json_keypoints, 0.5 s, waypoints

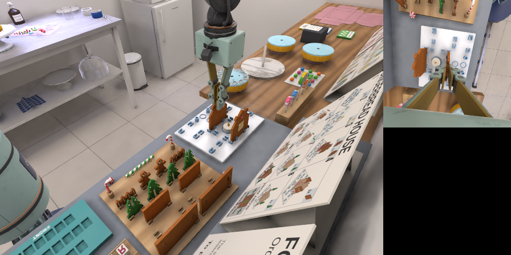R 701 -488 1014, 0 0 -100, -1 100 0, 6. Base. Camera 178 -880 1494, 52 53 -67, 67 -74 -6
{"arm": {"points": [701.4, -488.1, 1134.3, 701.3, -501.5, 1014.3, 701.0, -475.1, 1014.3]}, "base": [0.0, 0.0, 0.000]}

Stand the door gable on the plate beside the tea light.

{"arm": {"points": [701.3, -488.0, 1134.3, 701.3, -507.0, 1014.3, 700.9, -469.5, 1014.2]}, "base": [0.2, 0.0, 0.000]}
